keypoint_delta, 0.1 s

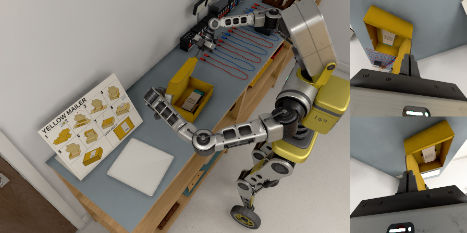R 106 1019 1136, -45 75 -48, 73 1 -68, 2. L -51 1020 871, 20 76 62, -95 -1 31, 2. Base. Camera 1184, 0 80 60, 100 0 0

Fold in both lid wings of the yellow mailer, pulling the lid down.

R517502483485498520475499522 L523503494477499503470499512 B500500500
